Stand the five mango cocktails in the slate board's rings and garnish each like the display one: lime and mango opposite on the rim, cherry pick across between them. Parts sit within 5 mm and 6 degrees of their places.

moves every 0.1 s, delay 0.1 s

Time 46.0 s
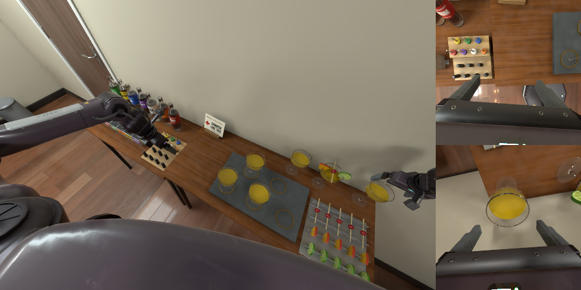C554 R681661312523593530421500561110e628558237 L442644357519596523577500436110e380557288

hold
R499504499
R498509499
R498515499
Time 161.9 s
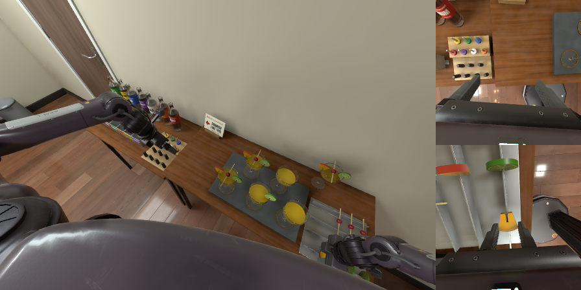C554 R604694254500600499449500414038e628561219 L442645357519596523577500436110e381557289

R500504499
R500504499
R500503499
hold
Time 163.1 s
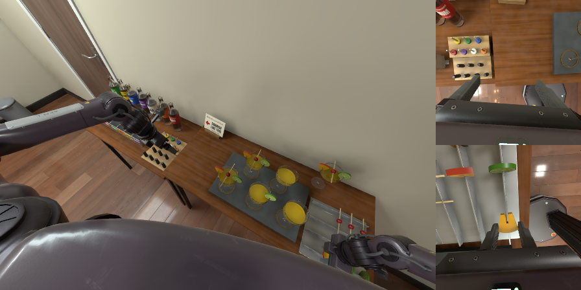C554 R604689254500600500450500414038e629558216 L442645357519596523577500436110e381557289

hold
hold
R500498500503507501500
R500496502507515502500
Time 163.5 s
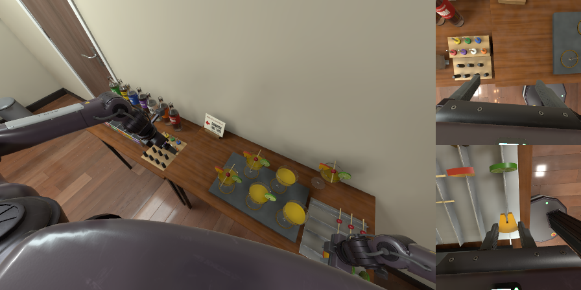C554 R604689254500600500450500414038e629558216 L442645357519596523577500436110e381557289

R500494503510521503500
R500493503512525503500
R500493503513528503500
R501493504513528504500
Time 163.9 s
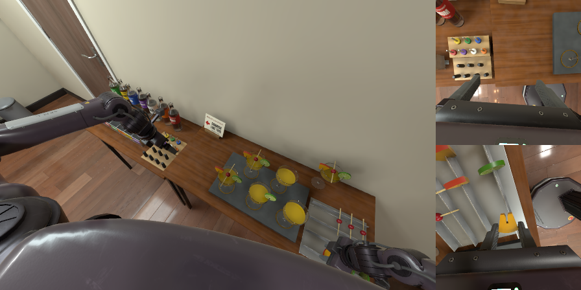C554 R604687255499599513426508433038e628554210 L442645357519596523577500436110e381557289

R502493505512524503500
R501493505510520503500
R502496504508517502500
R503500504508516502500
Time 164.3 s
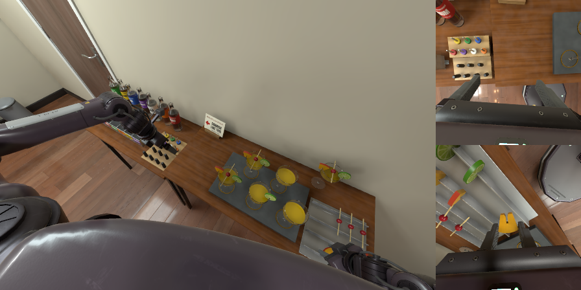C554 R605684258502595530407513467038e627551206 L442645357519596523577500436110e381557289

R502503504509519502500
R503504505512525503500
R504504505513527503500
R504504504513528503500
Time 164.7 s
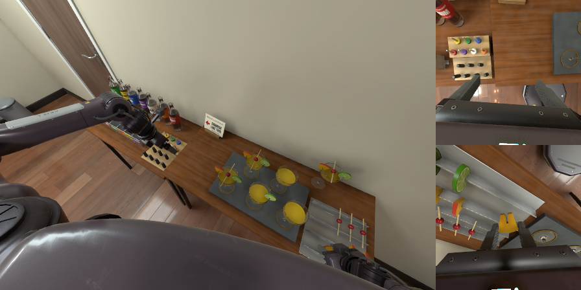C554 R606685260510590542401512499038e628554208 L442645357519596523577500436110e381557289

R504505504513528503500
R504507504513527503500
R503510503510519502500
R501514501506511501500
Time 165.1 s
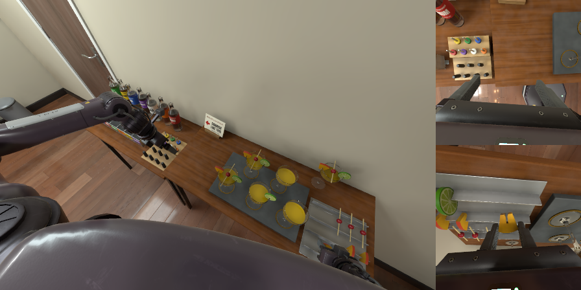C554 R609687262526582551409503541038e627564214 L442645357519596523577500436110e381557289

R501516500502505501500
R500515500
R499509498e498507507
R497502495499500500500
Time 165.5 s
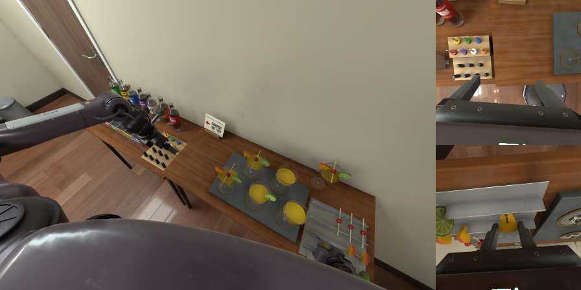C554 R609694263530580552414500550038e625572217 L442645357519596523577500436110e381557289

R497497494494500503500
R496496493488500507500
R496495493485500509500
R495495492485499509500
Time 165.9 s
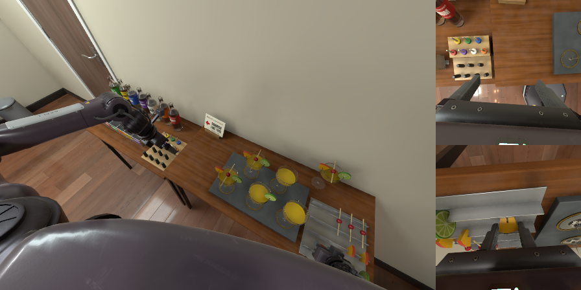C554 R608694261526585545414500551038e627568216 L442645357519596523577500436110e381557289

R496495492485499508500
R496496492485500508500
R496497492484500509500
R496497492484500509500
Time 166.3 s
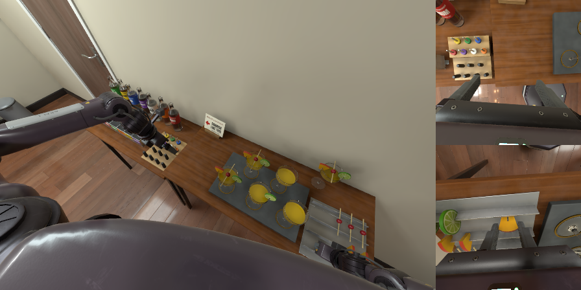C554 R606692259516595528413500550038e628560213 L442645357519596523577500436110e381557289

R497497492484500508500
R497498492486500508500
R498499496491500505500
R500498499
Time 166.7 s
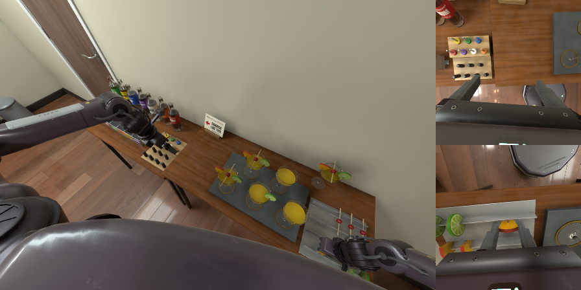C554 R605691255501600503414499550038e628560216 L442645357519596523577500436110e381557289

R501495500
R500490499
R499484499
R500480499
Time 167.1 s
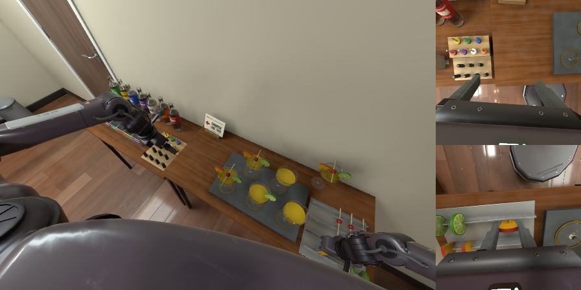C554 R605689256500600500414500550038e628559216 L442645357519596523577500436110e381557289

R500486500
hold
hold
hold
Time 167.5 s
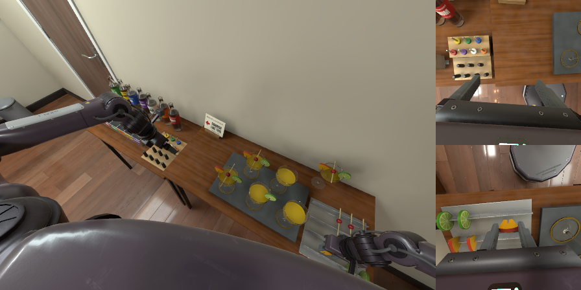C554 R605683256500600500414500550038e629556213 L442645357519596523577500436110e381557289

R498488499500499500500
R495476501500496500500
R486472506500485500500
R477474510500473501500
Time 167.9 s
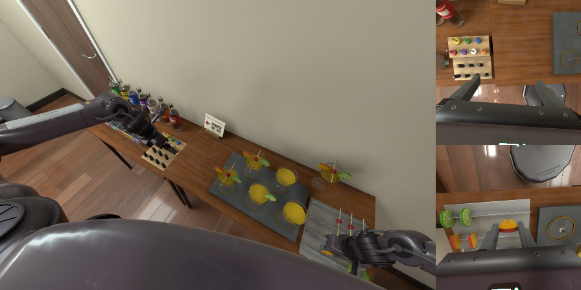C554 R604680256500600500413500549038e628553210 L442645357519596523577500436110e381557289

R473475512501467501500
R472476514501467501500
R471476513500467501500
R471476513501467502500
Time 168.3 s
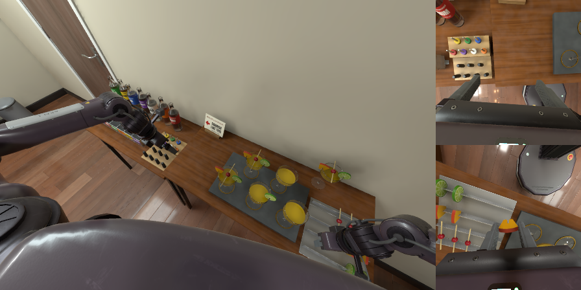C554 R595669261499600501401499511038e629553211 L442645357519596523577500436110e381557289

R471477512501467502500
R471477512500467501500e502507526
R472478513500468501500
R473479514501468501500
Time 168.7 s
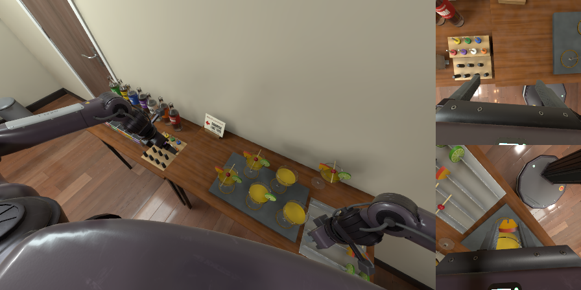C554 R580657268496600500411496455038e629556219 L442645357519596523577500436110e381557289

R473482513501467501500
R473484513501467501500
R471486517501468501500e493507543
R468488520500468502500e489499552
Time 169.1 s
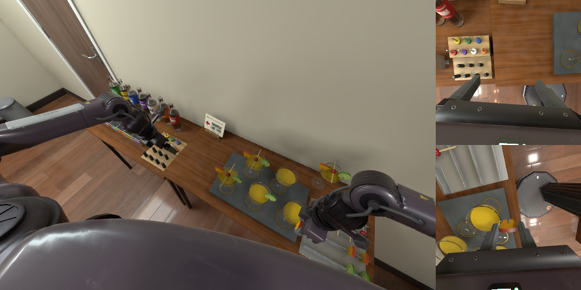C554 R570650273495600499438496422038e629559232 L443645357519596523577500436110e381557289

R468493523500467502500e484492556
R469498525501467501500e480485556
R471503527501468501500e474481555
R474505529501468501500e474488546
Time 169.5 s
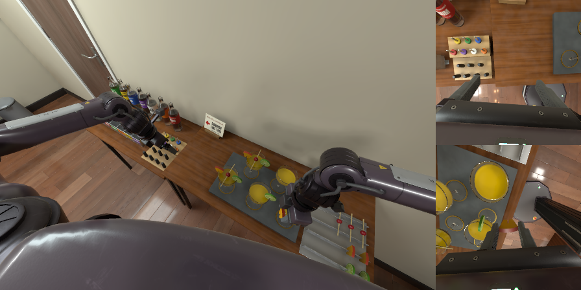C554 R555646285494600496490496401038e622556256 L442645357519596523577500436110e381557289

R478507528501468502500e474497536
R480508526501468502500
R482509527502467502500
R483510528502467502500
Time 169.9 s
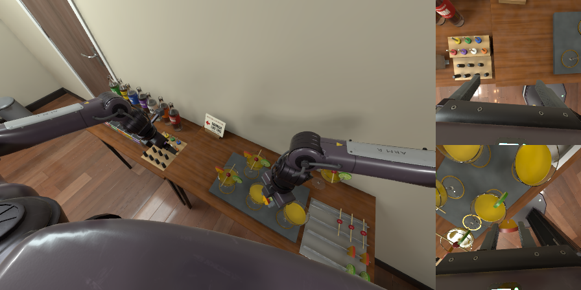C554 R546648296494600494533496406038e611553273 L443645357519596523577500436110e381557288

R483512529501467501500
R484511528501469501500
R488508521501477501500
R493505512501486501500e484497511
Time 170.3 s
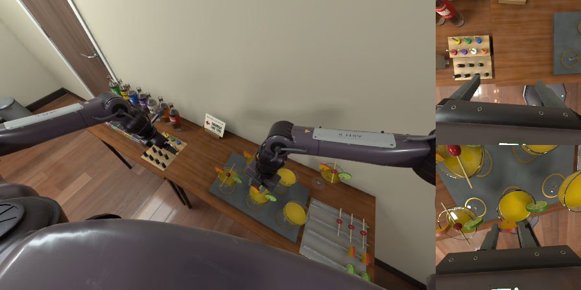C554 R537654311496600492578499437038e599554284 L443645357519596523577500436110e381557288

R498502504501494501500e493496505
Re497499502
hold
R501499499500500500500
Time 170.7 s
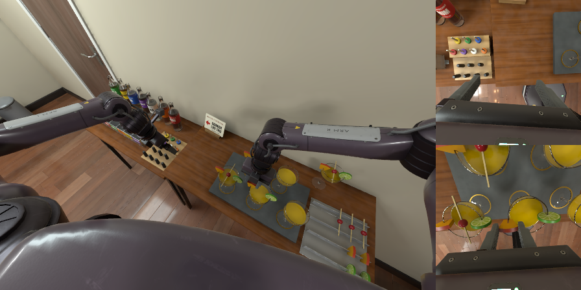C554 R536655314495600493585500448038e596553286 L443645357519596523577500436110e381557288

hold
R500501499
R501503499501500500500
R502505498
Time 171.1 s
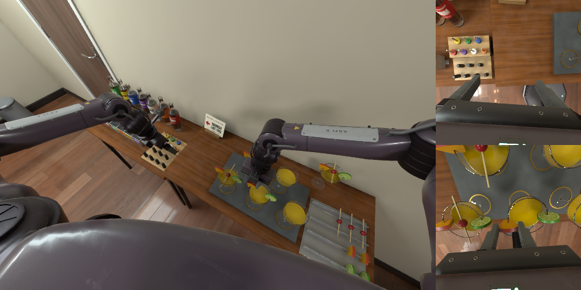C554 R535656314496600492585500448038e596553286 L443645357519596523577500436110e381557288

R502506498500500500510
R501504498500500500503
R501502499
R501504499
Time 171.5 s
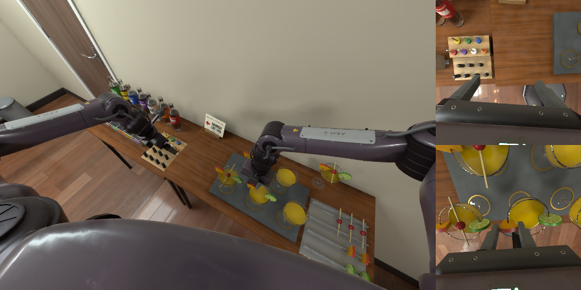C554 R536658314496600493585500448038e596555286 L443645357519596523577500436110e381557288

R501507499
R500508499
R500506499500500500510
hold
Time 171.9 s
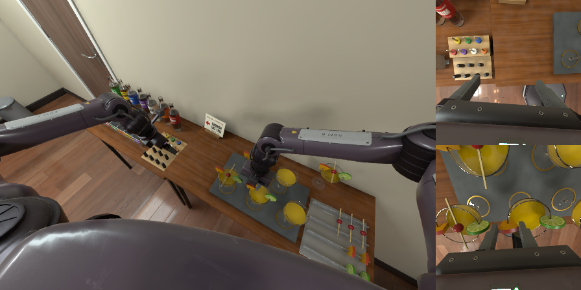C554 R536661314496600493585500448041e595556287 L443645357519596523577500436110e381557288

hold
hold
hold
hold
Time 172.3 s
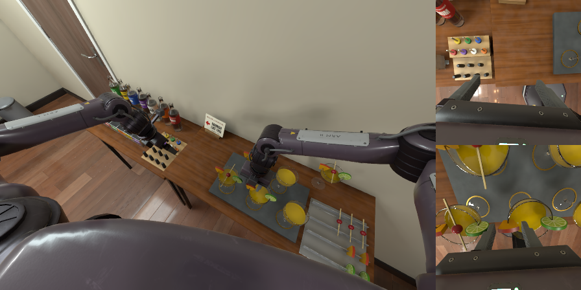C554 R536662314496600493585500448051e595557287 L443645357519596523577500436110e381557288

R501497499
R501487499
R502477498500502500497
R510477495500508500500
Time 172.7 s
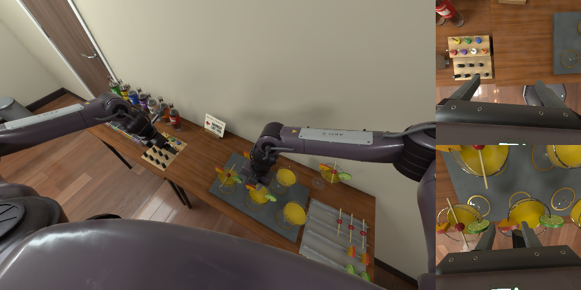C554 R536658314496600493585500447051e595555286 L443645357519596523577500436110e381557288

R521483491500515499500
R532490488500523499500
R540496486499529499497
R542499485499532499500
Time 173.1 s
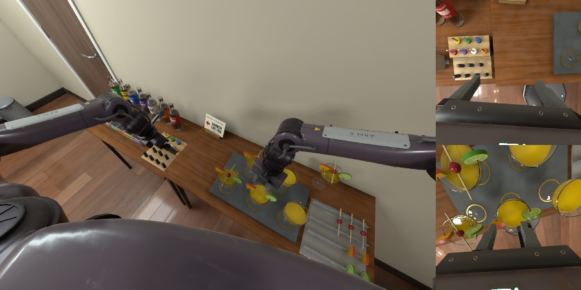C554 R546652311495600494567499426045e605552280 L443645357519595523577500436110e382557288

R542499485499532499497
R542498485500532499500e527499465
R541499484500532499497e524496465
R540499485499532499500
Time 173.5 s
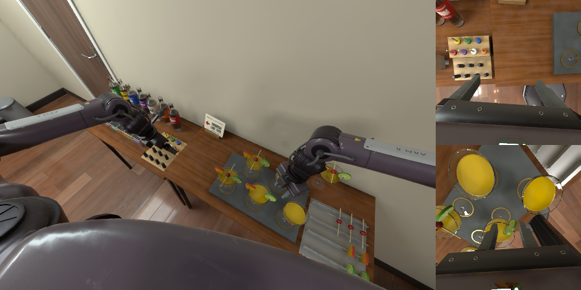C554 R564651304494600496524498403039e617553265 L442645357519596523577500436110e381557288

R540498486499532499497
R541499485499532499500
R542500484499532499497
R543499485499532499500
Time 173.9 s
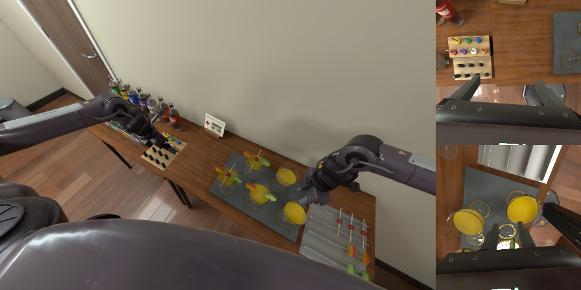C554 R579651299494600497481496402036e626551248 L442644357519596523577500436110e381557288

R543500485499531498497
R542505485499531498500
R541510486500532499497
R536515487500532499500
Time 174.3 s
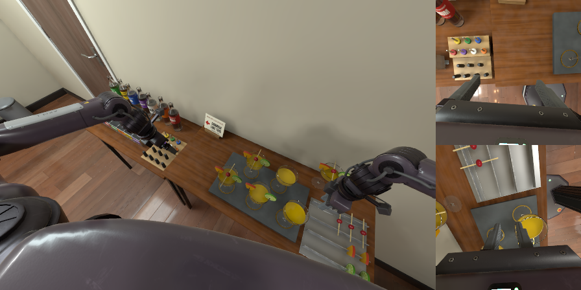C554 R600652292495600499433496426027e629551232 L442644357519596523577500436110e381557289

R532520488499532498497
R530524489499532498500e500502497
R528527490500532499500e500501499
R527530490500532499500
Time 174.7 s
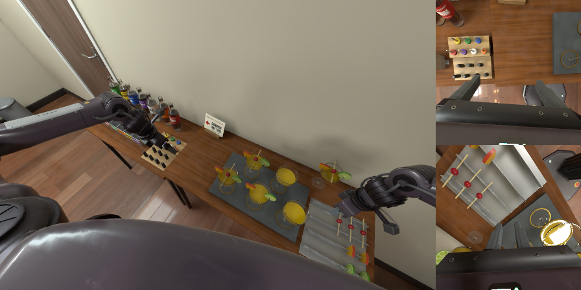C554 R614662287497600500406497467024e629553225 L442645357519596523577500436110e381557289

R527532489499532499500
R528532489499532499500
R527531490500532498500
R526530490500530498500
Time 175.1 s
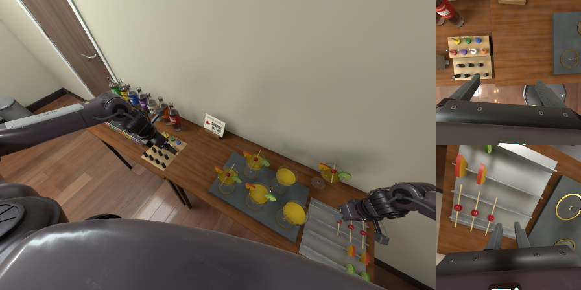C554 R627676282498600500401498516024e629556227 L442645357519596523577500436110e381557289

R523527492500527499500
R516518494500519499500
R507509496500510499500
R502503498
